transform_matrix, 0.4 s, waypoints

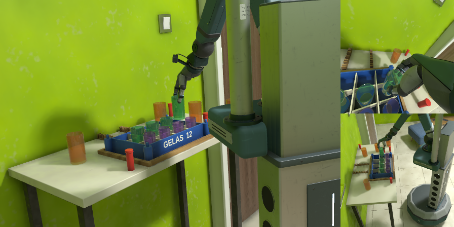R 501 194 154, 2 34 -94, 100 -7 0, 43, tips 15 17 124, 21 76 126, 4 74 125. Base. Camera -848 504 411, 96 -19 -22, -22 -97 -8
matrix: 0.069 0.997 0.020 0.501 0.939 -0.072 0.337 0.194 0.337 -0.004 -0.941 0.154; gripper: 0.043; thumb: 0.015 0.017 0.124; index: 0.021 0.076 0.126; middle: 0.004 0.074 0.125
base: 0.000 0.000 0.000

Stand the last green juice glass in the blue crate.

matrix: 0.060 0.998 0.023 0.503 0.941 -0.065 0.334 0.194 0.334 0.001 -0.942 0.093; gripper: 0.028; thumb: 0.016 0.031 0.122; index: 0.021 0.066 0.124; middle: 0.004 0.069 0.124
